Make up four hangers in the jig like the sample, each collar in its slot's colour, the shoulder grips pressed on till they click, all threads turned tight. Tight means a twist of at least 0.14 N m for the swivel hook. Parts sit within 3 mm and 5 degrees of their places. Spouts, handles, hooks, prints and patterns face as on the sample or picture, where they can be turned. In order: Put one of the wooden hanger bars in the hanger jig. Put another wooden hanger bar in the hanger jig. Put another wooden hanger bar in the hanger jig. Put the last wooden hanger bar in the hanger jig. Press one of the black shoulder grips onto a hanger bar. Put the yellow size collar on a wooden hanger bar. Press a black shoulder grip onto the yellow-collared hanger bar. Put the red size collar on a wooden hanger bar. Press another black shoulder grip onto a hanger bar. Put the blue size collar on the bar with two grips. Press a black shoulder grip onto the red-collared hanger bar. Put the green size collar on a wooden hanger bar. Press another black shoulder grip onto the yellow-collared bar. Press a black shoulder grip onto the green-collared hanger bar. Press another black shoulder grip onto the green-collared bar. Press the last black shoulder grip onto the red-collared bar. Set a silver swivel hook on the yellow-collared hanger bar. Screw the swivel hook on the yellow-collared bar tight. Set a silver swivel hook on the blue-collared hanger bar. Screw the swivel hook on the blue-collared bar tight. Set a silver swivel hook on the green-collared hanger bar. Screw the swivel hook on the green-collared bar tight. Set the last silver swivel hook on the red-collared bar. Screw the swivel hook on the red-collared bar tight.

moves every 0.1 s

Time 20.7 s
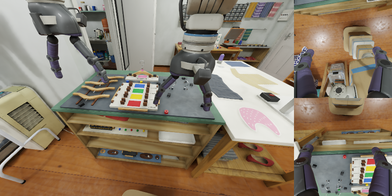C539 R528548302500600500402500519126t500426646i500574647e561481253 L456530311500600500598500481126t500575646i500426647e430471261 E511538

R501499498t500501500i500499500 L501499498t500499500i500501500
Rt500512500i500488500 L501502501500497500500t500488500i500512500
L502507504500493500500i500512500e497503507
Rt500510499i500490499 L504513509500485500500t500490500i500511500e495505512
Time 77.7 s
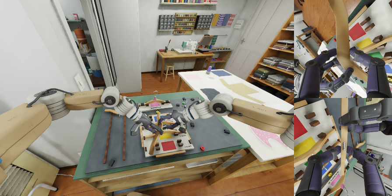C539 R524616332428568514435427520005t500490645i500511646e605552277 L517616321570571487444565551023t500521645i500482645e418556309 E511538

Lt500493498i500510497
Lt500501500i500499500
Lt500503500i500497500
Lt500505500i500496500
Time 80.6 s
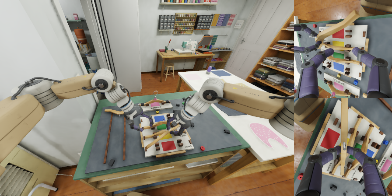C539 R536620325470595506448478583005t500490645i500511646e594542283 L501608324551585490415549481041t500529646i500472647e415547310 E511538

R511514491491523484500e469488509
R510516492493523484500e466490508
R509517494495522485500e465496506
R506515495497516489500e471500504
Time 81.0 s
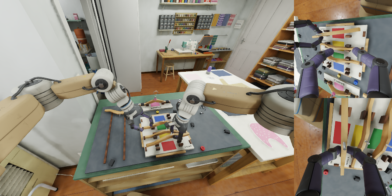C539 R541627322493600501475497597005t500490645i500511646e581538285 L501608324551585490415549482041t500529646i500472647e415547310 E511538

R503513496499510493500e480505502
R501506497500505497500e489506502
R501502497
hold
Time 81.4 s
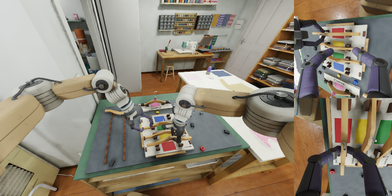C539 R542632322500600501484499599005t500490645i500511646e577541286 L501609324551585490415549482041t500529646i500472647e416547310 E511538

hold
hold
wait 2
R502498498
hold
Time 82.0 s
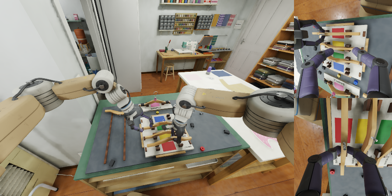C539 R542632322500600501484499599005t500490645i500511646e577541286 L501609324551585490415549482041t500529646i500472647e415547310 E511538

hold
hold
R501504498501500501500
R502509498502501501500
R502513498
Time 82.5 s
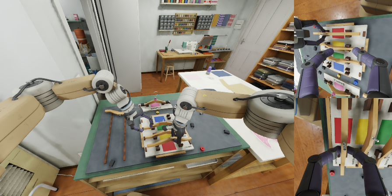C539 R542634322499600502485498599005t500490645i500511646e578543286 L501609324551585490415549482041t500529646i500472647e416547310 E511538

R501514498
R501512498
R501510498
R500509498
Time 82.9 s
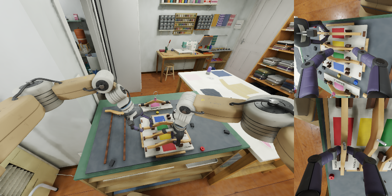C539 R543640321499600502485498599005t500490645i500511646e577546285 L501609324551585490415549482041t500529646i500472647e415547310 E511538

R500508498501500501500
R501507498
R502506498
hold
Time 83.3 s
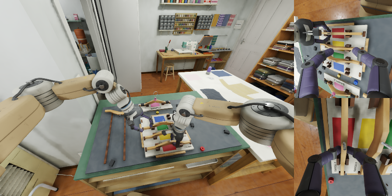C539 R543644322498600503485497599005t500490645i500512646e577549285 L501609324551585490415549482041t500529646i500472647e415547310 E511538

hold
Rt500524487i500463476
Rt500509496i500486494
Rt500499500i500501500
Rt500497500i500503500
Rt500495500i500504500
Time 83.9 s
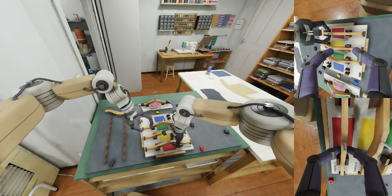C539 R543644322498600503485497599010t500488646i500514647e578549285 L501609324551585490415549482041t500529646i500472647e416547310 E511538

R500500498t500491500i500507500
R500499498 L500498498
Rt500496500i500503500
hold
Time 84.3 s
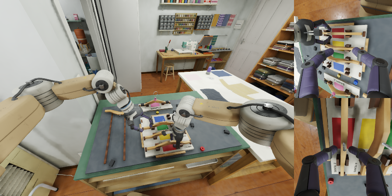C539 R542644321498600503485497599024t500479646i500520647e577549285 L501609324551585490415549482041t500529646i500472647e415547310 E511538

hold
R501492498
R501484498
R502473498
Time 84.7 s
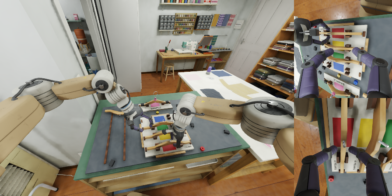C539 R542640321498600503485497599024t500479646i500520647e578547285 L501609324551585490415549482041t500529646i500472647e415547310 E511538

R504465496499498500500
R515458491499489499500e517468499
R527458484500479499500e528459494
R538461479499472499500e536461489
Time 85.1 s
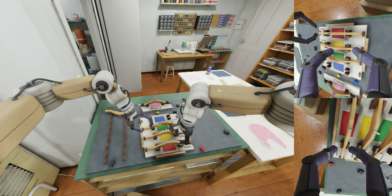C539 R550624317499600503466497594024t500479646i500520647e587536284 L501610324552585490415549482041t500529646i500472647e415548310 E511538

R543466476498469499500e539466484
R545470475498468499500
R545471475499467499500
R545474475499467498500
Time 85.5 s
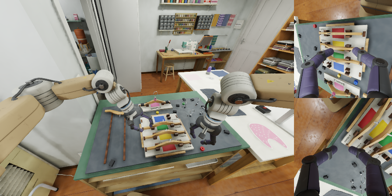C539 R568611308499600502427498569024t500479646i500520647e604522276 L501609324551585490415549482041t500529646i500472647e415547310 E511538

R542477477498470498500
R532483482498478499500
R522489488498487499500
R510494494499495500500
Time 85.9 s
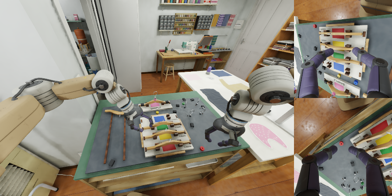C539 R580606302500600500411500546024t500479646i500520647e615517267 L501609324551585490415549482041t500529646i500472647e415547310 E511538

hold
hold
R499499499500500499500
hold
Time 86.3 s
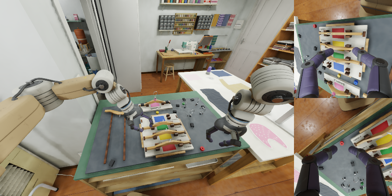C539 R580605302501600500411501546024t500479646i500520647e615516266 L501609324551585490415549482041t500529646i500472647e415547310 E511538

B500500499
B500499491
B499498475
B499496458
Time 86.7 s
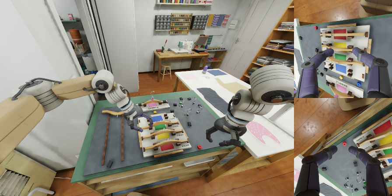C539 R580605302501600500411501546024t500479646i500520647e615516268 L501609324552585490415549482041t500529646i500472647e414547308 E511538

B499495443
B498494435
B498494431
B498494433
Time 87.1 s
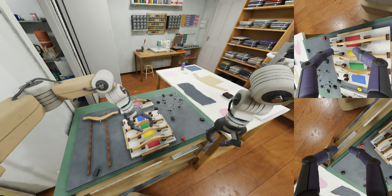C539 R580605302501600500411501546024t500479646i500520647e614516269 L501609324551585490415549482041t500529646i500472647e412547308 E511538

B499495443
B499496454
B499498472
B500499486
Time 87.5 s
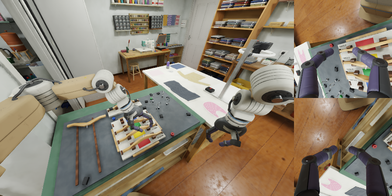C539 R580605302500600500411501546024t500479646i500520647e614516267 L501609324551585490415549482041t500529646i500472647e414547310 E511538

B501500485
B503501472
B505501454
B506501441
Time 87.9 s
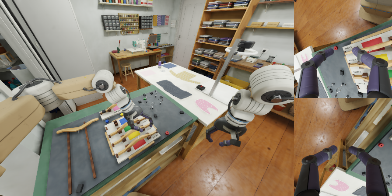C539 R580605302501600500411501546024t500479646i500520647e615516269 L501609324552585490415549482041t500529646i500472647e414547308 E511538

B507501433
B507502430
B507502432
B506501442
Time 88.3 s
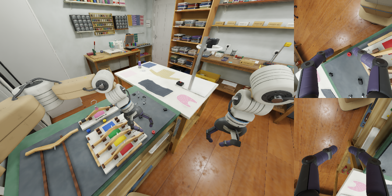C539 R580605302501600500411501546024t500479646i500520647e614516268 L501609324551585490415549482041t500529646i500472647e413547308 E511538

B505501456
B503500473
hold
hold
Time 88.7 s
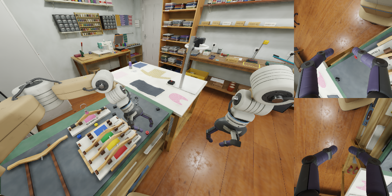C539 R580605302501600500411501546024t500479646i500520647e615516266 L501609324551585490415549482041t500529646i500472647e415547310 E511538

hold
hold
hold
hold
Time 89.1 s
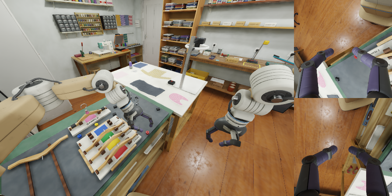C539 R580605302501600500411501546024t500479646i500520647e615516266 L501609324551585490415549482041t500529646i500472647e415547310 E511538

R500499498
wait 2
E501500
E514502
E541505
E575509
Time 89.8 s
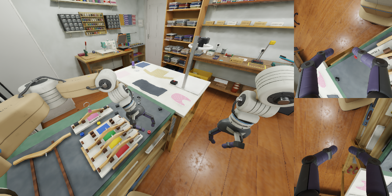C539 R584605298501600500414501550024t500479646i500520647e617516261 L506609324551585488414549486041t500529646i500472647e419547314 E514539

E604512
E618513
E614513
E589510
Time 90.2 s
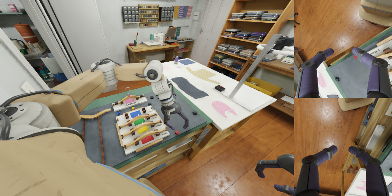C542 R607604256501600499444501583024t500479646i500520647e621515209 L548608313540585467416549524041t500529646i500472647e466546342 E540542

E554506
hold
hold
hold
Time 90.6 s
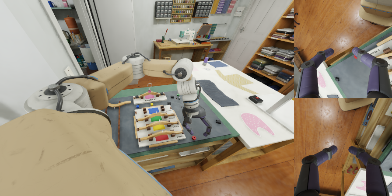C543 R611604237500600499460501592024t500479646i500520647e616514187 L563607304534585460422549539041t500529646i500472647e488546347 E550543

hold
hold
hold
L490500504501501500500
L480502511502502500500
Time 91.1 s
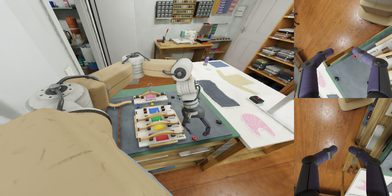C543 R611604237500600499460501592024t500479646i500520647e616514187 L561608305533586460423549541041t500529646i500472647e487546348 E550543

L465505521504506499500
L454508528507510498500
L448509531509513498500
L445509533510514499500
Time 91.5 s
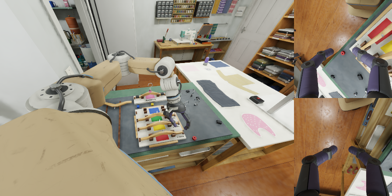C543 R611603236500600499460501592024t500479646i500520647e616514187 L543611317530589465431546556041t500529646i500472647e472546352 E550543

L447509532509514499500
L447510532509515500500
L447510531509515500500
L448509531509515500500
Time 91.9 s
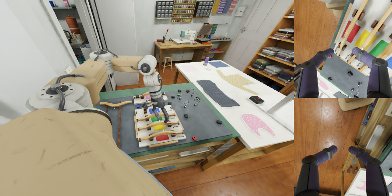C543 R611603236500600499460501592024t500479646i500520647e616514187 L521616331525592471445538574041t500529646i500472647e453544353 E550543

L448509531509515500500e463494495
L447510532509515501500e465492493
L447510532509515501500
L447510532508516501500
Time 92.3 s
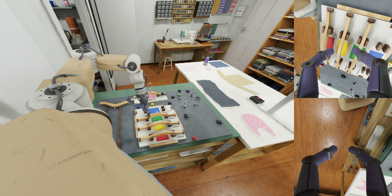C543 R611603237500600499460501592024t500479646i500520647e616514187 L499621345519596478463528588041t500529646i500472647e437541350 E550543

L448510531508516501500
L448510531508516501500
L448510531508516502500
L447510531508516502500
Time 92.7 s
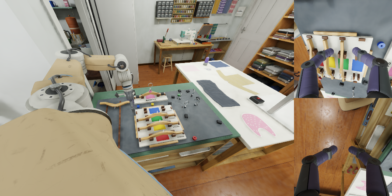C543 R611603237500600499460501592024t500479646i500520647e616514187 L477626358513598484484518597041t500529646i500472647e425541345 E550543

L449510531508515502500
L448511532508516503500
L449511531507516503500
L449511531507516503500
